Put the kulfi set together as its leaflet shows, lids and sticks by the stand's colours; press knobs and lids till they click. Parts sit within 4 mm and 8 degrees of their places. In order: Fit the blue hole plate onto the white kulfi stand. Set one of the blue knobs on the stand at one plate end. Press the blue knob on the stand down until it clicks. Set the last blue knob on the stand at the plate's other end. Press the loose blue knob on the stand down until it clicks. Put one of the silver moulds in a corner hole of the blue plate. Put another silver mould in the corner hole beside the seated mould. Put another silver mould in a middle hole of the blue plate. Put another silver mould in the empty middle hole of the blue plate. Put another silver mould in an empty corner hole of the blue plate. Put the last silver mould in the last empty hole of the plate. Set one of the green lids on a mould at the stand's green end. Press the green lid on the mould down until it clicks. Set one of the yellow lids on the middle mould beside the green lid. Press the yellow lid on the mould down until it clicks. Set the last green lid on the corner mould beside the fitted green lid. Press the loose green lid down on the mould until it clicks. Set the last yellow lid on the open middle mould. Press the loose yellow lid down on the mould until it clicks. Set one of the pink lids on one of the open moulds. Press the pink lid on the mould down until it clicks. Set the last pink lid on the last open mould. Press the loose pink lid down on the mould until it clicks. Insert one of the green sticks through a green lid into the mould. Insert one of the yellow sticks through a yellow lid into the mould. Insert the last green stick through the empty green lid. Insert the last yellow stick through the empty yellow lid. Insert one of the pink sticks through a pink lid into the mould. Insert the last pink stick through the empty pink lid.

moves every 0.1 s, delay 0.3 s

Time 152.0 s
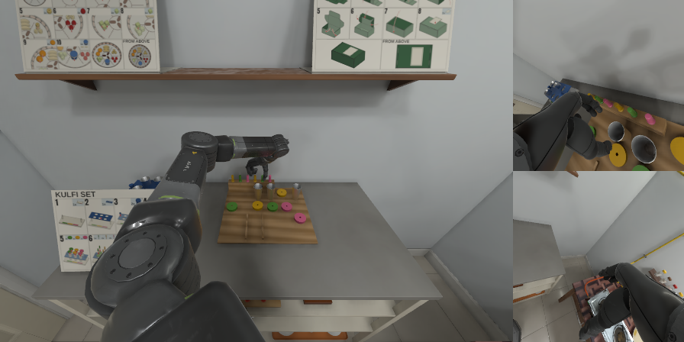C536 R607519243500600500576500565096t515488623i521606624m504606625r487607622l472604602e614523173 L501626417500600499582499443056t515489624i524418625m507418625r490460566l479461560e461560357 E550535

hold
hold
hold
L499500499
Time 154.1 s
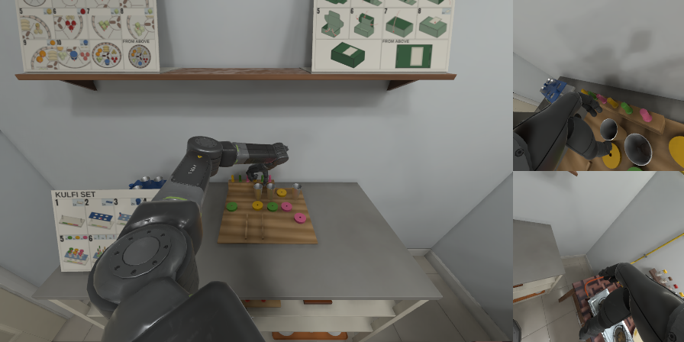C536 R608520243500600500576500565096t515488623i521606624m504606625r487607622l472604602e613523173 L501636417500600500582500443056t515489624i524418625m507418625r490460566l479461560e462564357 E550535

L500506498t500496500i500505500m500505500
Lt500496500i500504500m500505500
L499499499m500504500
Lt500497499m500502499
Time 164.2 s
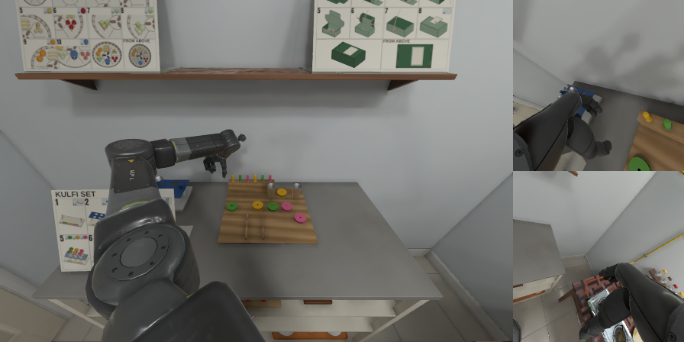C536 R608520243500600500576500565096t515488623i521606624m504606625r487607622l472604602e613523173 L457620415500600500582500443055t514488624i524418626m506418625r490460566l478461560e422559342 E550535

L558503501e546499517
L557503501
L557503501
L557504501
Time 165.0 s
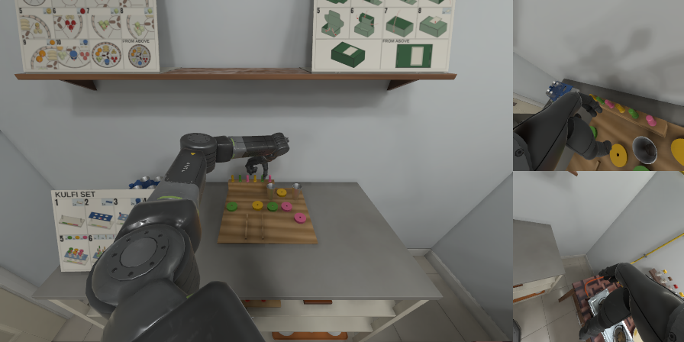C536 R608520243500600500576500565096t515488623i521606624m504606625r487607622l472604602e613523173 L503625417500600500583500443055t514488624i524418626m506418625r490460566l478461560e459561357 E550535

L513512499
L504510499
L500506500
L499504499
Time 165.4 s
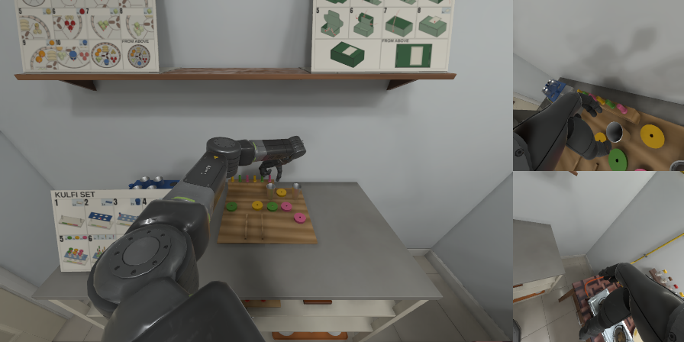C536 R607520243499600500576500565096t515488623i521606624m504606625r487607622l472604602e613523173 L517629418500600500582500443055t514488624i524418626m506418625r490460566l478461560e475564357 E550535

L500502499
L500501499
L500500499
hold
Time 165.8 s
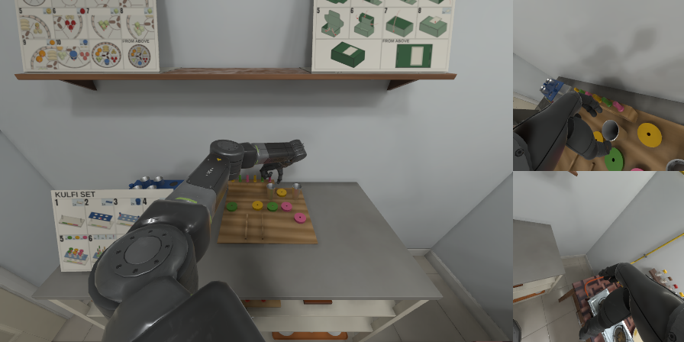C536 R607520243500600500576500565096t515488623i521606624m504606625r487607622l472604602e613523173 L518632418500600500582500443055t514488624i524418626m506418625r490460566l478461560e477566356 E550535

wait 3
L498498499
L497498498
hold
hold
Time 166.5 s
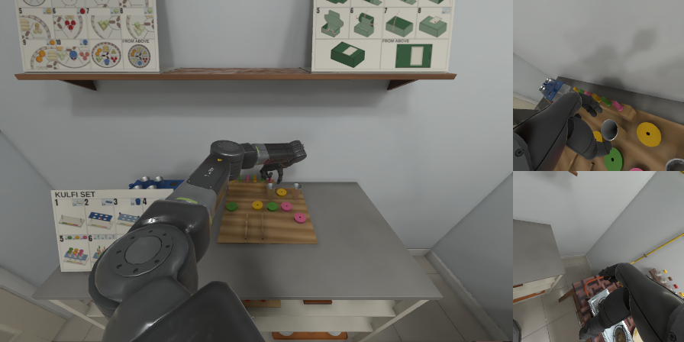C536 R607520243499600500576500565096t515488623i521606624m504606625r487607622l472604602e613523173 L518632418500600500582500443055t514488624i524418626m506418625r490460566l478461560e477566356 E550535

hold
L500508499
L500517498e506504499
L500523498e507508498
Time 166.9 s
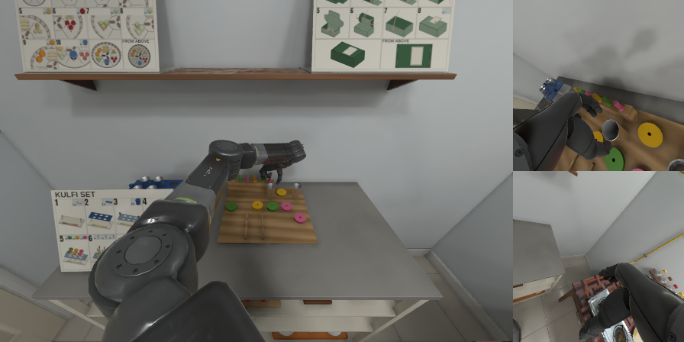C536 R607520243499600500576500565096t515488623i521606624m504606625r487607622l472604602e613523173 L517632418500600500582500443055t514488624i524418626m506418625r490460566l478461560e476566356 E550535

L500522498t501497500i500503500m500503500
L499520499t501495500i500505500m500505500
L499514499t500495500i500505500m500505500
L499507499t500496500i500505500m500505500
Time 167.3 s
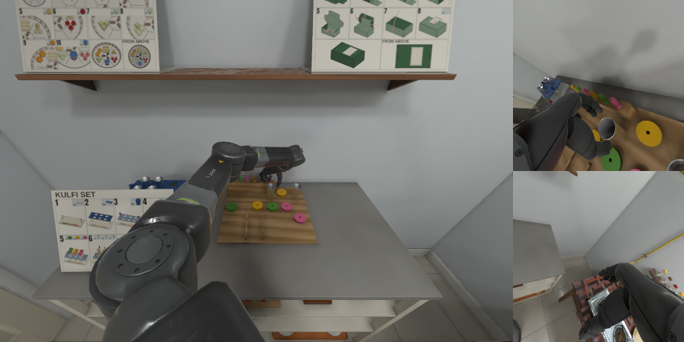C536 R607520243500600500576500565096t515488623i521606624m504606625r487607622l472604602e613523173 L518638417500600500582500443055t514488624i524418626m506418625r490460566l478461560e478568356 E550535

Lt500496500i500506500m500505500
Lt500496500i500504500m500504500
Lt500496500
L500499499t500493499i499504499m500503499l501500499
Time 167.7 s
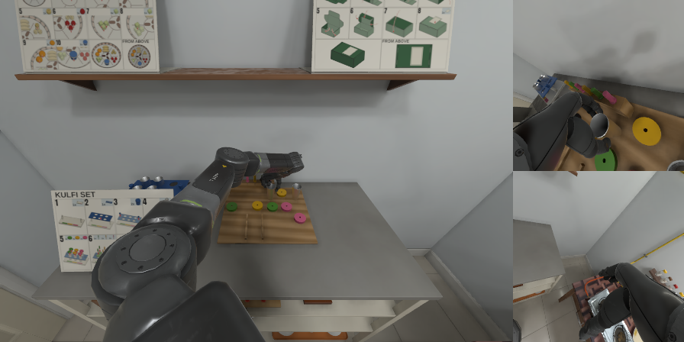C536 R607520243499600500576500565096t515488623i521606624m504606625r487607622l472604602e613523173 L517645417500600500582500443044t515483624i524424626m506424625r490460566l478461560e480572355 E550535

Lt501485497i499508498m500507497r500500497l501500497
Lt501483496i499509498m500508497
Lt501486497i499508498m500507498r500500497l501500497
Lr500500497l501500497
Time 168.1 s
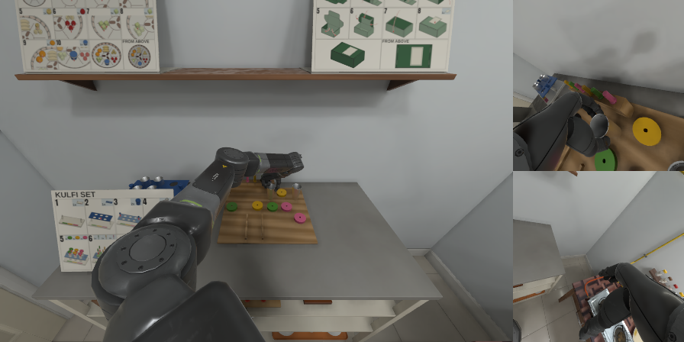C536 R607520243499600500576500565096t515488623i521606624m504606625r487607622l472604602e613523173 L517645417500600500582500443037t515480624i524428625m506428625r490460565l479461558e480572355 E550535

L499491499t501488498i499507499m500506499
L499479499t501489498r500500497l500500498
L495464499l500500498
L490453500t501490499i500506499m500505499r500499497
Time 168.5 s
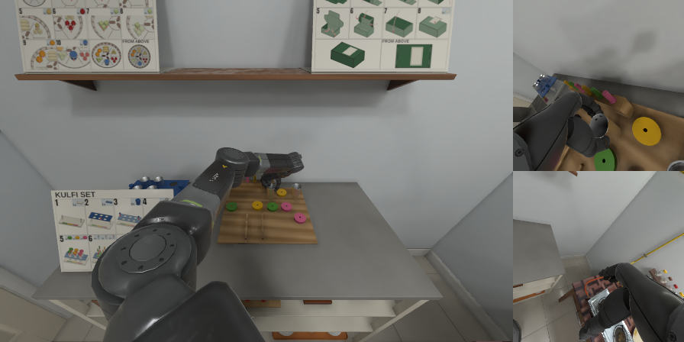C536 R607520243499600500576500565096t515488623i521606624m504606625r487607622l472604602e613523173 L517645417500600500582500443037t515480624i524428625m506428625r490460561l479461555e480572355 E550535

L480449501500501500500t501491499l500499498
L469451502t501492499i499505499m500504499e465475503
L458462503500502500500t501493499i499504499m500503499r499499499l500499499
L450472504t501494499r499498499l500499500
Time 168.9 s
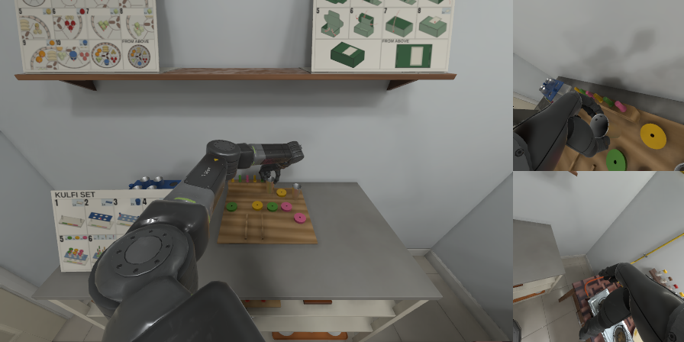C536 R607520243499600500576500565096t515488623i521606624m504606625r487607622l472604602e613523173 L513627418500600500582500443037t515481624i524428625m506428625r490459558l479461552e471564357 E550535

L444483504499502500500i500503499m500502499r500499500
L443492505499503500500t500494499i500503500r500500501l500500501
L442497505t500492499m500503500
L442498504500502500500t500490498i499505499m500504499
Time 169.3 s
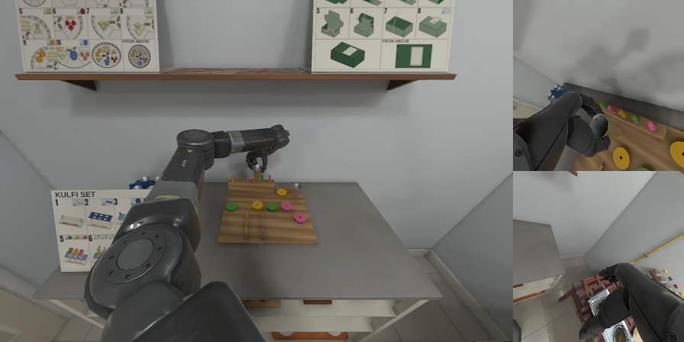C536 R607520243499600500576500565096t515488623i521606624m504606625r487607622l472604602e613523173 L497616419500600501581500441038t515481624i524428625m506428625r490458557l478459552e457558357 E550535

L442498504501502500500r500499499l500499499
L442498504501502500500t501492499
L442498504500502501500
L442498504500502501500t501491499
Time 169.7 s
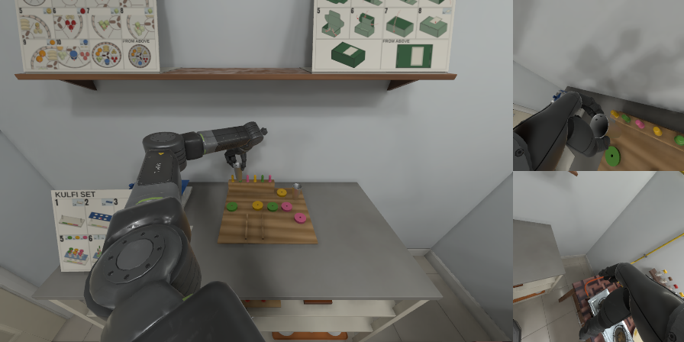C536 R608520243499600500576500565096t515488623i521606624m504606625r487607622l472604602e613523173 L474615421500600500579500438037t515480624i524428625m506428625r490458558l478459552e439558352 E550535

L442499504500502500500r500500499
L442499505500502500500
L441498505500502500500
L442498505501502500500t501491499
